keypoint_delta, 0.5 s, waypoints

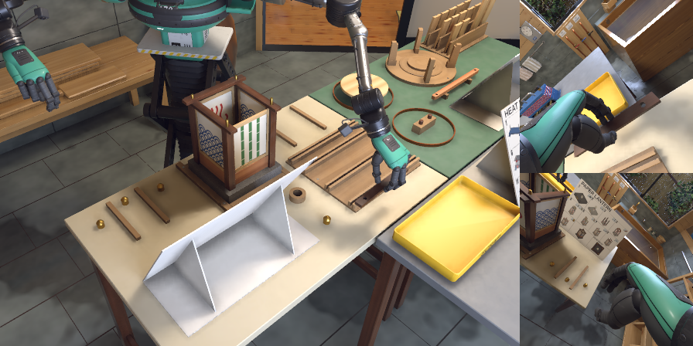R -517 658 982, 0 100 0, 71 0 -70, 36, tips 15 21 124, 24 72 125, 6 72 125, -10 40 66, -21 39 60. L 328 854 899, 1 100 0, -66 1 75, 17, tips 15 -27 124, 24 -60 125, 6 -60 125, -10 -42 56, -22 -41 52. Base. Camera 980, 0 67 74, 100 -1 0

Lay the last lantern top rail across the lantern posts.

R500500500t500500500i500500500m500500500r500500500l501500499 L376374544509500486490500509t500486496i499506498m500507497r500500500l500499499 B500500500
